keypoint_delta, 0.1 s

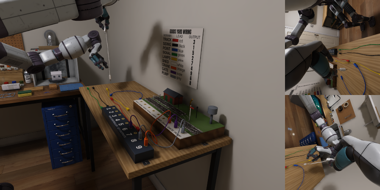R -229 -13 1224, 21 90 39, -88 0 48, 0, tips 25 44 152, 27 70 155, 9 56 78. L -262 246 1279, 62 75 -22, 33 1 95, 18, tips 21 -31 153, 23 -85 155, 8 -54 93. Base. Camera 445, 0 33 94, 100 -1 0

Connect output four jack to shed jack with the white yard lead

R500500500t504521493i502480492m500499500 L500500500501500504498500496t500500500i500500500m500500500 B500500500
